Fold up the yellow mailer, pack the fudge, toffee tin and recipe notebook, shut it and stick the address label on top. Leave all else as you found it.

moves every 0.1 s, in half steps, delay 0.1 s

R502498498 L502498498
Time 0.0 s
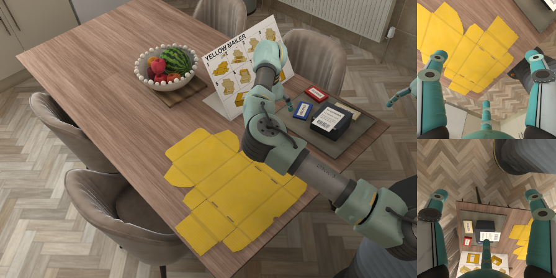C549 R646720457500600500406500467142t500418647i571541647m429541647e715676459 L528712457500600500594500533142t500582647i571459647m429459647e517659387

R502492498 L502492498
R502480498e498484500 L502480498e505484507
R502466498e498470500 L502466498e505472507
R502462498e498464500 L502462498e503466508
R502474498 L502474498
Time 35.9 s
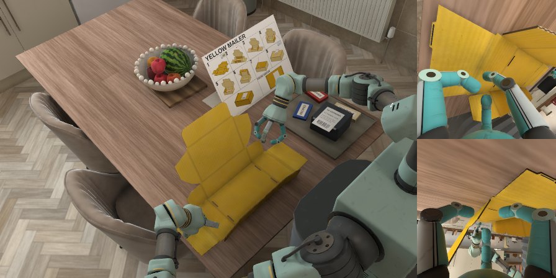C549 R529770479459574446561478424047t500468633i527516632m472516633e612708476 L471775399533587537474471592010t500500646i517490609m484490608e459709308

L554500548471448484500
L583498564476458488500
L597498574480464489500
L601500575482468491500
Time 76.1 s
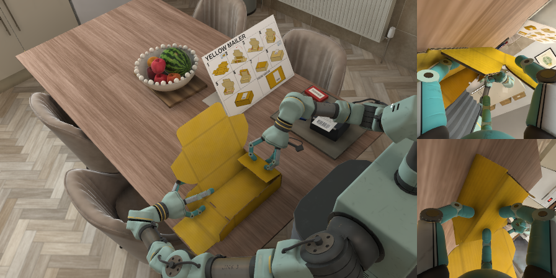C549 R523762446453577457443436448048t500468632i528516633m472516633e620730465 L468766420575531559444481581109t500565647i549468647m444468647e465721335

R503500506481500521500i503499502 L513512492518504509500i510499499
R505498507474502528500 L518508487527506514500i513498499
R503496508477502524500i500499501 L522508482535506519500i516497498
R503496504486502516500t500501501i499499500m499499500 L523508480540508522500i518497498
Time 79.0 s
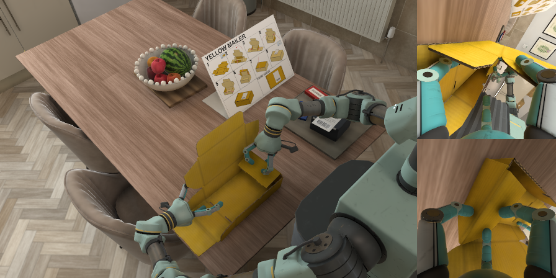C549 R521765445474594477430465437048t500467635i527516632m473516633e606721469 L473764415572528564461441570112t500565647i554469647m444468647e466725321

R493512495524500474500
R493512495524498472500t500503500
R493514495524500472500e435456496
R495510497519500479500i501499501e447460496 Li536486485
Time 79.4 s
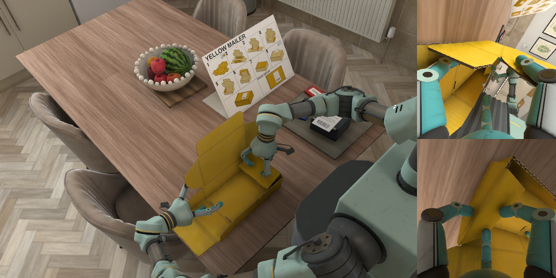C549 R521766445489599490427485433048t500467635i528516633m472516633e596715469 L473764415572528564461441570112t500565647i554469647m444468647e466725321

hold
Lt500499500
R498504498m500500499
Rm501500499 Li537486485
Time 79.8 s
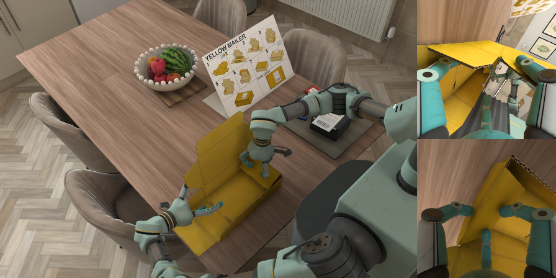C549 R521767445496600497426495433049t500467636i528515633m472516633e590709469 L473764415572528564461441570112t500565647i554469647m444468647e466725321

Rt500504499i500500501
R498508498507500491500 Li537486484
R495512497517500479500e448464490
R495514497526498470500e422444482 Li537485484
R495514497529498467500e409438472
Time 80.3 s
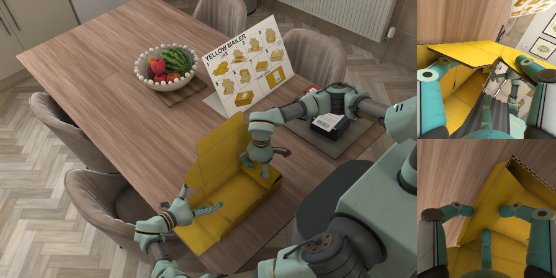C549 R521768445501600500426501433048t500468635i527516633m473516632e586707468 L473764415572528564461441570112t500565647i555469647m444468647e466725321

R496512499524500474500e431456472 Lt500499500
hold
Li538485484
hold
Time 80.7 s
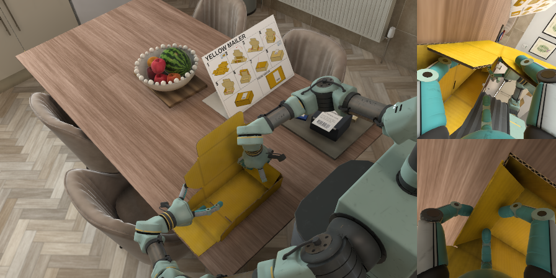C549 R521769445516598515428522435048t500466636i527515633m473516632e575699464 L473764415572528564461441570112t500565647i555469647m444468647e466725321

Rt500506499i501501501 Li538485483
hold
R498506498507498493500
R498510498517498481500
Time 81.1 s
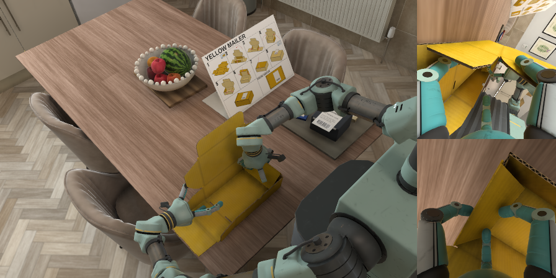C549 R522769445517597515428523435048t500467636i527516633m473516632e574699464 L473764415572528564461441570112t500565646i555468647m444468647e466725321

R498512498526498472500
R498514498528500469500e422472443 Li538484483
R498510500523500476500e436474451
Re461482470
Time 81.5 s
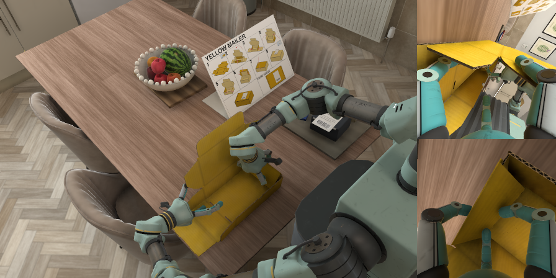C549 R522771445529592527432540438048t500466636i527516633m473516632e565696458 L473764415572528564461441570112t500565646i555468647m444468647e466725321

Rt500507498i501500501 Li539484483
hold
Rt500508497 Li539484482
hold
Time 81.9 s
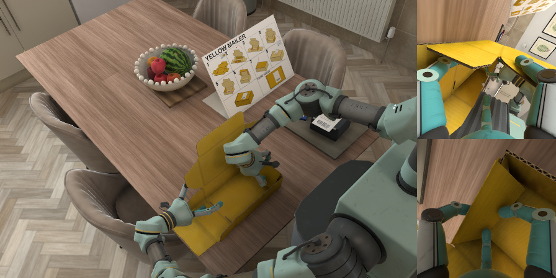C549 R522771446535588532434547441049t500466637i527516632m473516632e560693455 L473764415572527564461441570113t500565646i555468647m444468647e466725321

R500508500495500505500
R500512500486498516500
R500518500477498524500t500508497
R500520500474498528500t500508497
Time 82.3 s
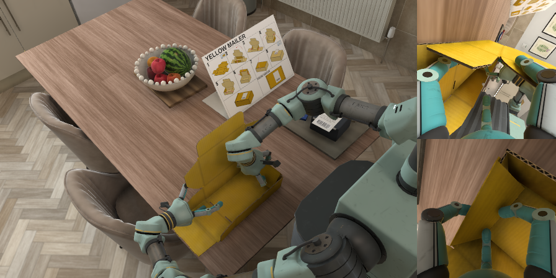C549 R522772445530591527432541439048t500466637i527516632m473516632e563694456 L473764414572527564461441570113t500565646i555468647m444468647e466725321

R500520500474500530500 L499522494509502507500
R500518500474500530500 L500520486516504514500
R500518500474500530500i502499502 L498520484518504513500i539484482
R500516502472500531500 L496518486t500500501
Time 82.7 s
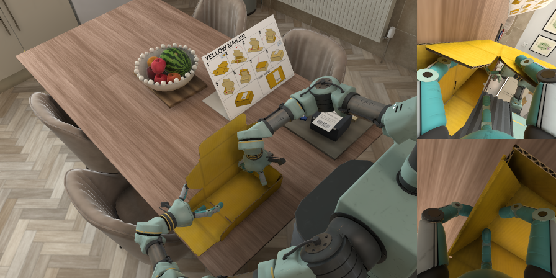C549 R522775445513598513427519434047t500468636i527517632m473516632e574699464 L473764414572527564464436568113t500565646i556469647m444468647e466726320

R502516502472500531500 L496518490507502505500
R502516502474500530500 Li537482482
R502514502481500523500i501497501 L497518494
Rt500504499m500499501 Lt500498500
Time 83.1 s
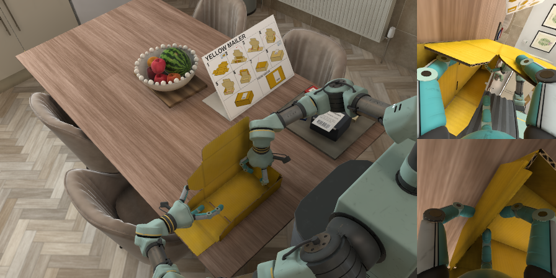C549 R521777445496600497426495433047t500470635i528517633m473516632e587706469 L473764413572526565466432565115t500566647i559471646m444468647e466726319

R500506500495498505500t500503499 Li534480483
Rt500502500m499499501
Ri501496500 Li533480484
Rt500505499i500496500m501498500 Li533479484
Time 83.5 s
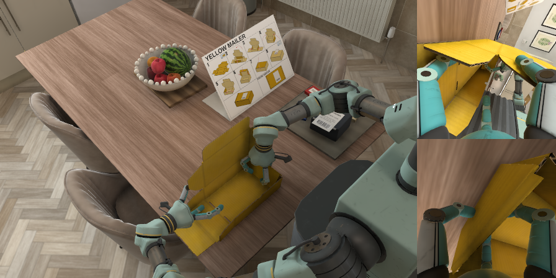C549 R521777445493600493426490433046t500470634i528517634m473516633e592709470 L473764413572526565466432565115t500565647i559470646m444468647e466726319

R502506502500500498500t500503498i497496499m503498499 Lt500498499i532479484
R505506505497500496500
R505506507495500493500m505497499 Li531479484
R505506507494500491500i497497499 Li531479485
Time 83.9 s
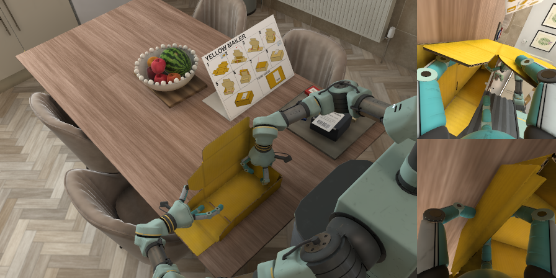C549 R522777445494600493426490433044t500471633i527517633m474516633e592709470 L473764413572526565466432565114t500565646i558469646m444468647e466726319

R503506508494500491500
R505506507494500491500i501500500m504496500 Li530479485
R505506507494500491500
R505506507494500491500m503495500
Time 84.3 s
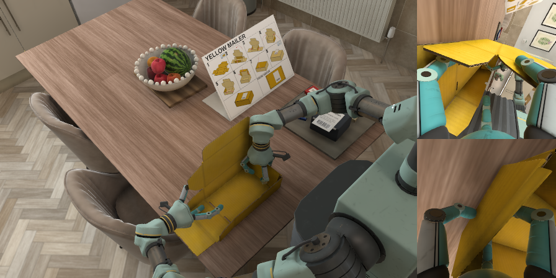C549 R522778446499599489426492433042t500472633i527517634m477516633e590708470 L473764413572525565466432564114t500565646i558469646m444468647e466726319

R505506507m503494500 Lt500498501i530479486
R507506507497502494500m503494500 Li529479486
R509506505499502494500m503494500 Lt500497501
R509506505501502496500t500499500m503494500
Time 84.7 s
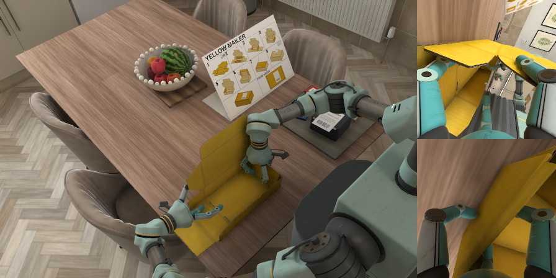C549 R522778447502599487426493433041t500473632i528517634m480516633e588708469 L473764413572525565466432564114t500565647i557468647m444468647e466726319

Rm504494499 Li529479486
R507506503502500498500
Rt500501500i499499500m501495498 Li528479486
R505502503t500507497i490494495m508491493 Lt500497500
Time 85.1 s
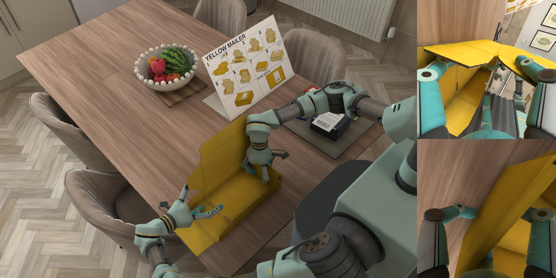C549 R523779447503599488426494433040t500472632i528517634m481514634e588708469 L473764413572525565466432564114t500565647i557468647m444468647e466726319

Rt500513494i483490490m515488488 Li528479487
R505500503500502498500t500515492i481488487m519486485
Rt500511495i487491491 Lt500497500
Rt500511497i493493497m516489488 Li528479487
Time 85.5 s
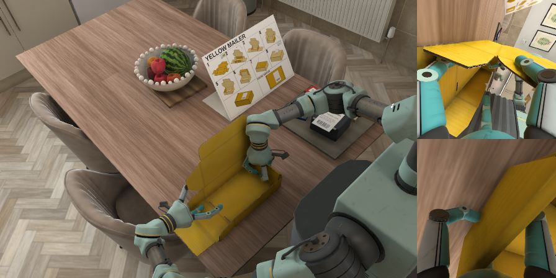C549 R523780448504599488426495433018t500481628i513511626m487509630e588708469 L473764413572525565466431564114t500564646i557468647m444468647e467726319

Rt500510497i496494499m515490488
Rt500511497i496493500m516489488 Li527480487
Rt500512495i496492499m516489487
Rt500513494i495492497m516489486 Lt500498501
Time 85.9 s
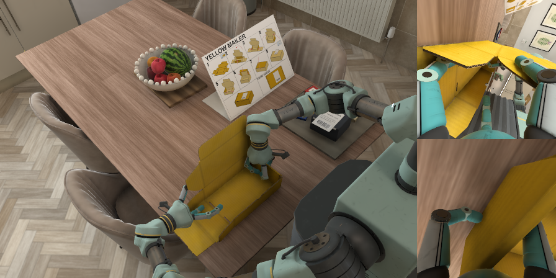C549 R523780448505599488425495434010t500484629i510508627m491507631e588708469 L473764413572525565466431564113t500564646i557467647m444468647e467726319

Rt500514494i495493497m516489486
hold
hold
Rt500513492i495492495m514488484
Li526480488
hold
Rt500512492i496491496 Li526481488
Lt500498500
hold
Ri497491496m514487483
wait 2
L496506499487498492500i525481488
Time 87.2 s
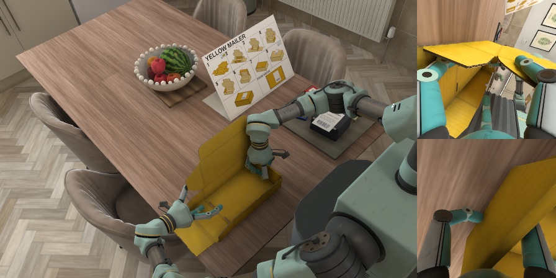C549 R524780448505599488425496434007t500485630i509507629m493506632e588708469 L473764413572525565466431564113t500564647i556467647m444468647e466726319

Ri498491497 L488494502477496483500
L467486485475496484500
Rt500514490i499491497 L445482462480498487500t500501500i522483490
L427482437t500502500i518486492
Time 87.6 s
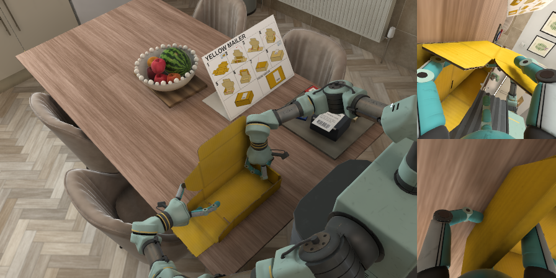C549 R523780448505599488425495434007t500486630i509507629m493506632e588708469 L469762413573526564460441570118t500563647i563462644m444468647e465725320

L423480425492500501500i514490494
Rt500513491m513486482 L447470423494502515500i509494496
L479456432493504532500i505498498
Ri500490498 L517440441491506546500i497504502
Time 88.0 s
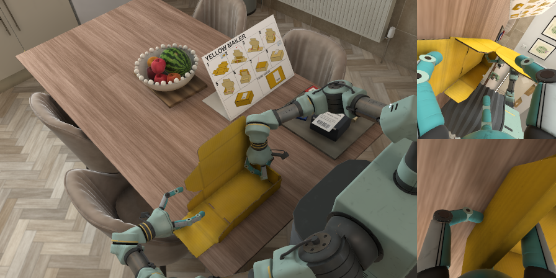C549 R523780448505599488425495433007t500486630i509507629m494506632e588708469 L458758401572531562462443573129t500565647i575453640m444468647e462718317

Rt500512493i491493492m514489485 L541430449489508556500i485512506
L555426451488508563500i482513506
L557424453488510565500
R502498500 L545442465491508548500i492505502
